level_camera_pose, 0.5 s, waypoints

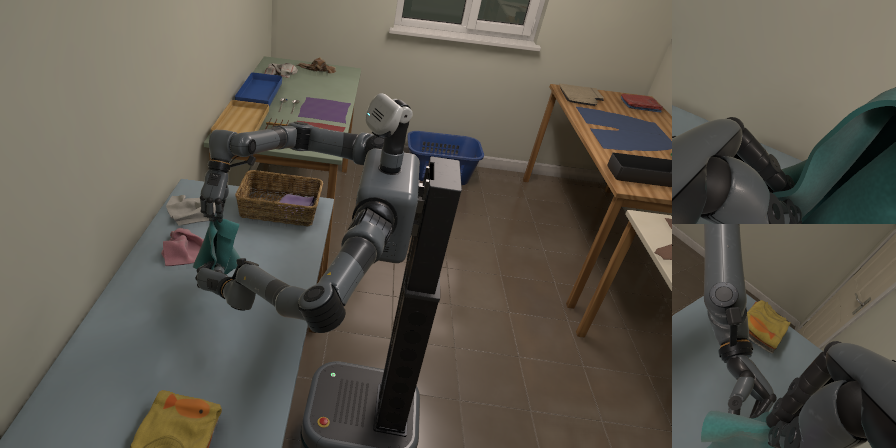R -271 946 1357, 0 100 1, -19 1 -98, 0, tips 16 40 123, 24 51 125, 6 52 125, -13 47 121. L -288 1111 1321, -6 34 94, 100 0 7, 0, tips 16 -37 124, 24 -50 125, 6 -50 125, -13 -48 121. Base. Camera 2098, 5 57 82, 100 -9 0
R432736589500600501481501402000t500500500i500500500m500500500r500500500 L428778580494534594600500507000t500500500i500500500m500500500r500500500 B500500500

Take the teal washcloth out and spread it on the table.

R433740596501600501481501402000t505528486i498481491m500490495 L428773579499534594600497502000t505468485i498519491m500509495r500499500
